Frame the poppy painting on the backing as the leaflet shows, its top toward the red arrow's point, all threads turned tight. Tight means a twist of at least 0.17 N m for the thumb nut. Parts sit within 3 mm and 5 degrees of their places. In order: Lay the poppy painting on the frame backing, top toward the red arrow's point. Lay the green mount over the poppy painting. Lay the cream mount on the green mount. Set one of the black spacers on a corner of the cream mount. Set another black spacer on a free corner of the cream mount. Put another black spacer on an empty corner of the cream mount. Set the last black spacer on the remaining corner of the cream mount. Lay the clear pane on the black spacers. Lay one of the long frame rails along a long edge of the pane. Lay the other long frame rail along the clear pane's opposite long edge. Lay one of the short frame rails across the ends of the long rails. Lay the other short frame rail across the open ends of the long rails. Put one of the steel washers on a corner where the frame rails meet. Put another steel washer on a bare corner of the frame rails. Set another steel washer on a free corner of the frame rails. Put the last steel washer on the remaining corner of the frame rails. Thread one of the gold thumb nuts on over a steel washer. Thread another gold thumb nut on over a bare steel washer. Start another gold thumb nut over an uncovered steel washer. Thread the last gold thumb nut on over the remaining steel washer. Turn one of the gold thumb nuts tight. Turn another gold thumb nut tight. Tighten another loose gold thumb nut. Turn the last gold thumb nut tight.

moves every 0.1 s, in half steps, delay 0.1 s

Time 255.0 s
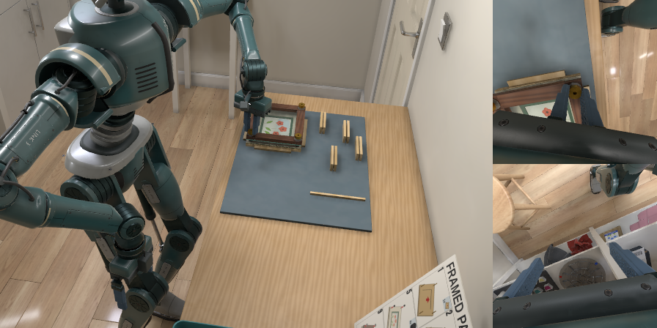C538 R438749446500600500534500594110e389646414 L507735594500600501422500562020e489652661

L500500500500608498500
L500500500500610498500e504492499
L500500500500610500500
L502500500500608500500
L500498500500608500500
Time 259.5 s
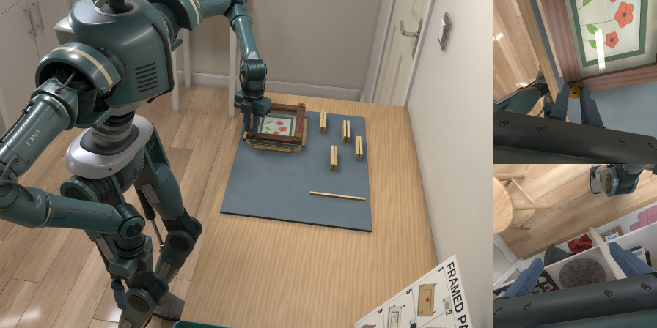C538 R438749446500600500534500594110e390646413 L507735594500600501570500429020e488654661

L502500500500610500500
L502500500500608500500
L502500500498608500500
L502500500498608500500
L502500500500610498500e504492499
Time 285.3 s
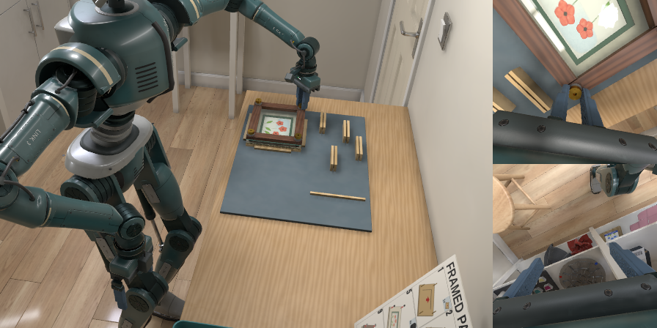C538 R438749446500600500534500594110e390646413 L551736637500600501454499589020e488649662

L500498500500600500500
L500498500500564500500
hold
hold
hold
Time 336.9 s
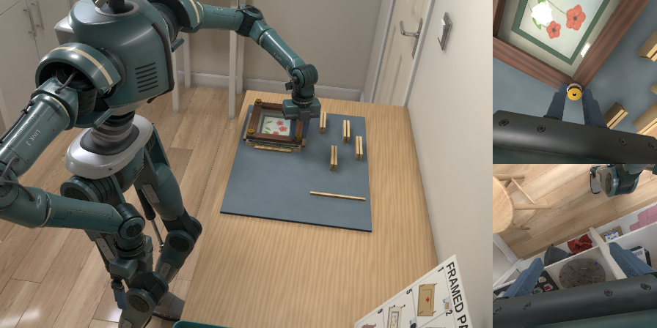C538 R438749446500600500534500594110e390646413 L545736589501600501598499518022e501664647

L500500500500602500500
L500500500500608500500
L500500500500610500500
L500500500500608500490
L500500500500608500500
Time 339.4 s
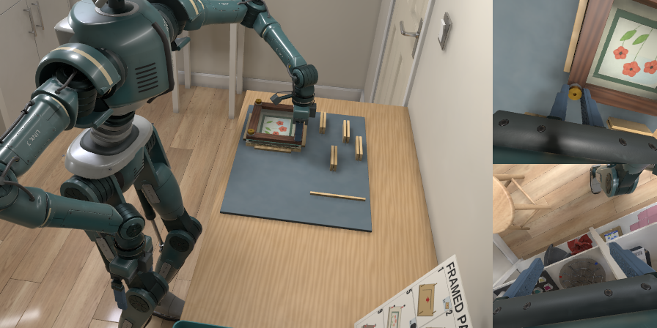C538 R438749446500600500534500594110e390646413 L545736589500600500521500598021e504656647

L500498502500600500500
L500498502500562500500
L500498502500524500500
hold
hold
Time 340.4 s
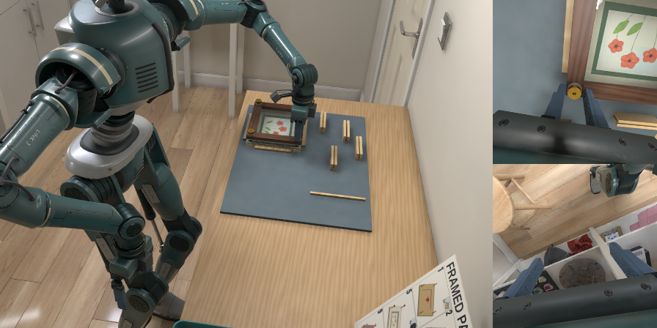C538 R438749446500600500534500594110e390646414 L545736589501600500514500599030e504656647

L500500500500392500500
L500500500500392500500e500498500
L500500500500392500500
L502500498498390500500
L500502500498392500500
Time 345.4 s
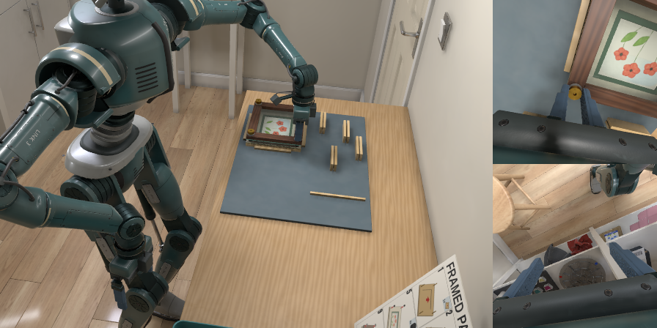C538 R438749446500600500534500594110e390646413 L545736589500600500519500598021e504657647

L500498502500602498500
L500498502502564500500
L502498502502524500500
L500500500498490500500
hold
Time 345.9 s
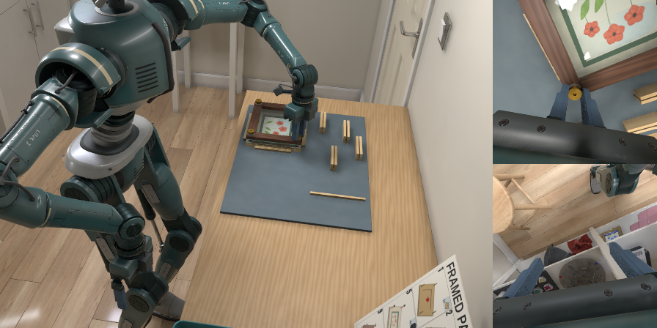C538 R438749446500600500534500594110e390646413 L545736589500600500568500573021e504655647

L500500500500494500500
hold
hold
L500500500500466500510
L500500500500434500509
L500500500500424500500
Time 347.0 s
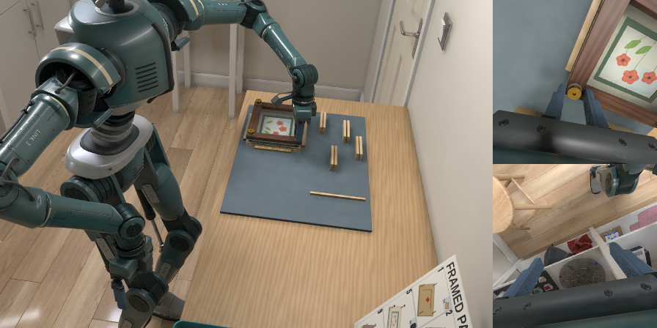C538 R438749446500600500534500594110e390646413 L545736589500600500490500599030e504657647

L500500500500498500500
L500500500500500500470
hold
hold
hold
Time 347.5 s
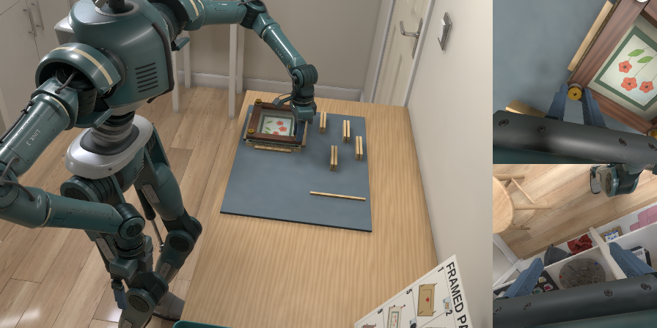C538 R438749446500600500534500594110e390646413 L545736589501600500483500599021e504657647

L500500500500502500500
L500500500500516500500
L500500500500528500500
L500500500500526500500
L500500500500518500500
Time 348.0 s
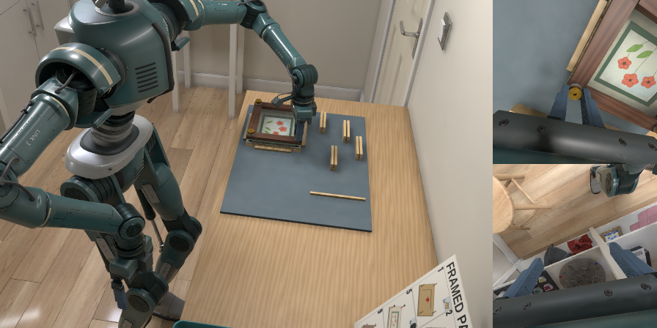C538 R438749446500600500534500594110e390646413 L545736589500600500493500600021e504657647

L500500500500514500500
L500500500500514500500
L500500500500514500500
L500500500500512500500
L500500500500512500500
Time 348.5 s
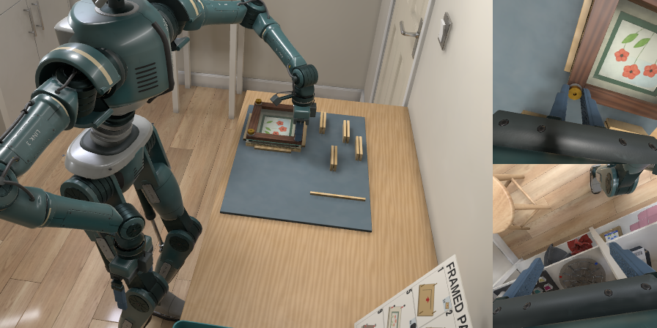C538 R438749446500600500534500594110e390646413 L545736589500600500507500600021e504657647

L500500500500512500500
L500500500500512500500
L500500500500512500500
L500500500500512498500
L500500500500514498500
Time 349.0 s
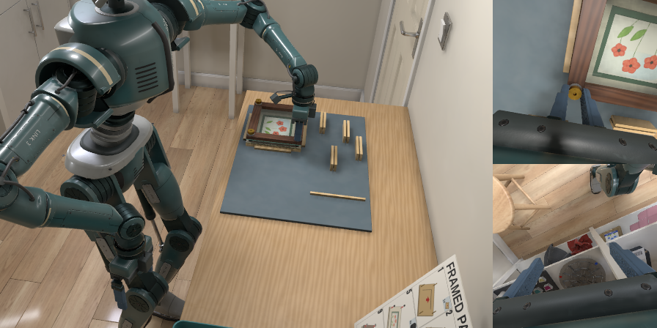C538 R438749446500600500534500594110e390646413 L545736589500600500518500598021e504657647

L500500500500522500500
L500500500500532500500
L500500500500536500500e502492500
L500500500500532500500
L500500500500520500500
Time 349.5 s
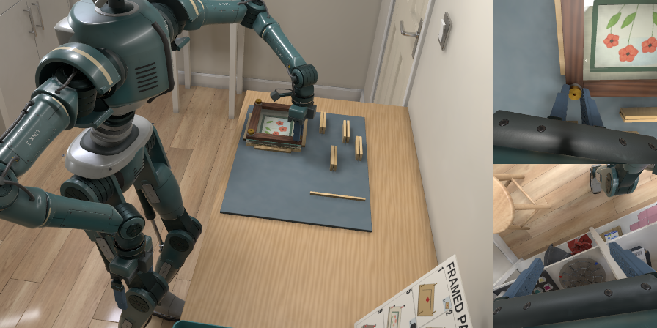C538 R438749446500600500534500594110e390646413 L545736589501600500541500591020e504656647

L500500500
L500500500500496500500
hold
hold
hold
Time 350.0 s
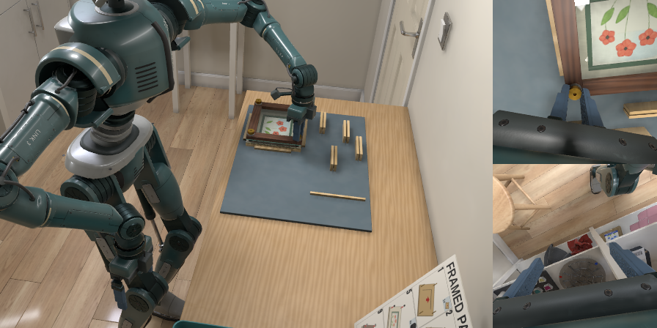C538 R438749446500600500534500594110e390646413 L545736589501600500546500589020e504656647

hold
L500500500500516500500
L500500500500530500500
L500500500500536500500
L500500500500534500500
L500500500500524500500
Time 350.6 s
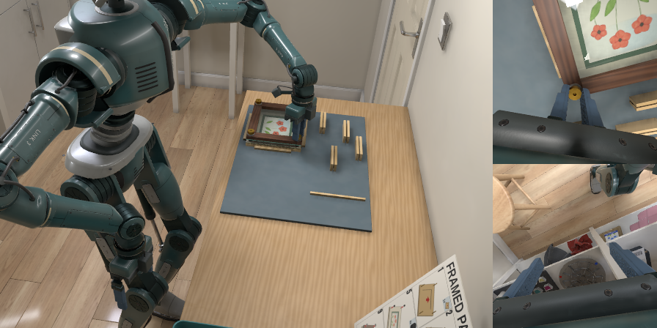C538 R438749446500600500534500594110e390646413 L545736589501600500563500578020e504656647

L500500500500514500500
L500500500500510500500
L500500500500510500500
L500500500500510500500
L500500500500508500500
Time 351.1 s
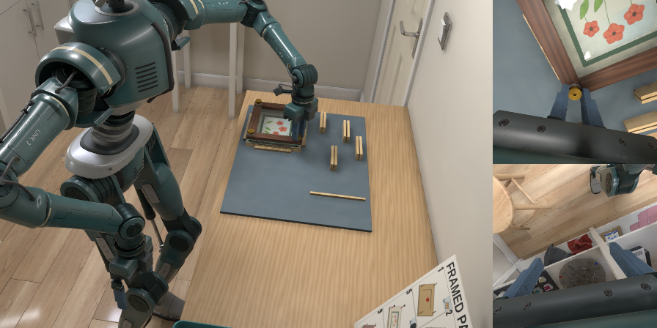C538 R438749446500600500534500594110e390646413 L545736589501600500572500570020e504656647

L500500500500506500500
hold
hold
L500500500500502500510
L500500500500502500509
hold
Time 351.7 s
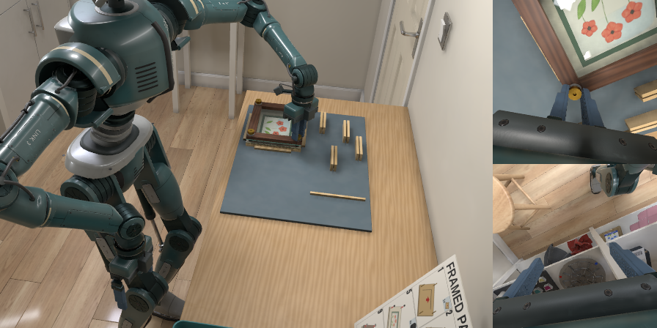C538 R438749446500600500534500594110e390646413 L545736589501600500573500568022e504656647

hold
L500492500
L500476500
L498460500500492500521
L494450501500478500500
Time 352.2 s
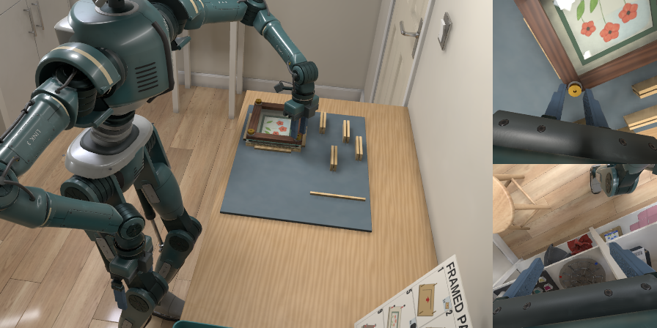C538 R438749446500600500534500594110e390646413 L545733589501600500573500568030e504655647

L488446502500460500500
L482448500500438500500
L478450503500420500500
L476450503500412502500
L474448503500410502500
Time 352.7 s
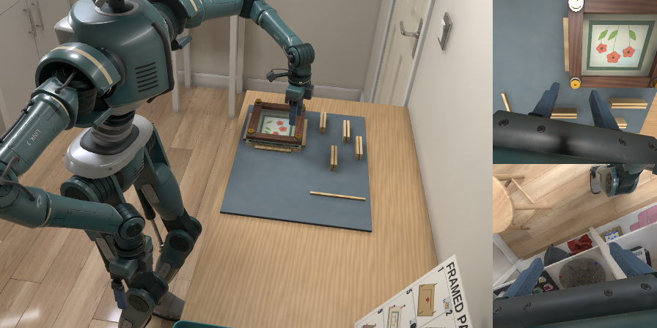C538 R438749446500600500534500594110e390646413 L540718589501600500527499596051e501650651

L474448501500410502500
L474450501500412500500e488482514
L478456501500422500500e490478513
L482464502500434502500e491484511
L486476502500452502500e495498505
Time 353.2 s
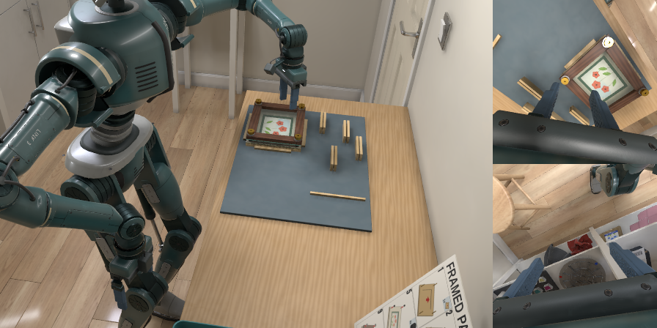C538 R438749446500600500534500594110e390646413 L533704590501600501446500584051e497645655

L492484501500470500500e496500502
L496492501500484500500e498496502
L498496500500492500500
L500498500500496500500
hold
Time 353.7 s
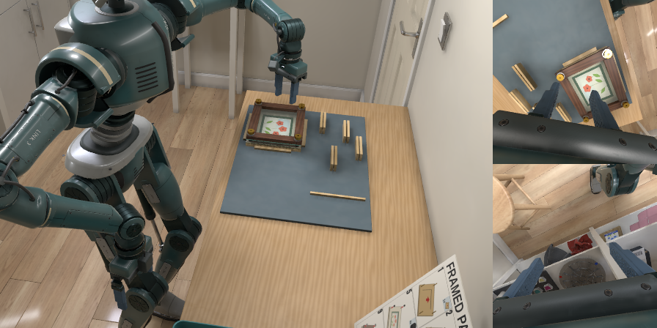C538 R438749446500600500534500594110e390646413 L532701590501600501433500574051e497645656

L500500500
hold
hold
hold
hold
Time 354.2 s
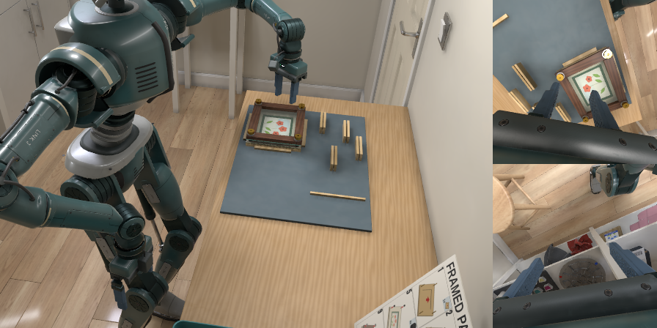C538 R438749446500600500534500594110e390646413 L532701590501600501433500574051e497645656

hold
hold
hold
hold
hold
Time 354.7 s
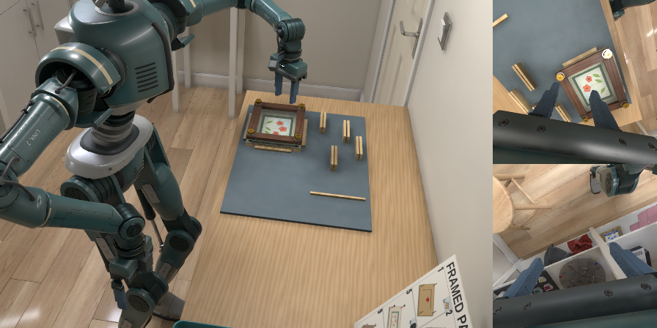C538 R438749446500600500534500594110e390646413 L532701590501600501433500574051e497645656

done
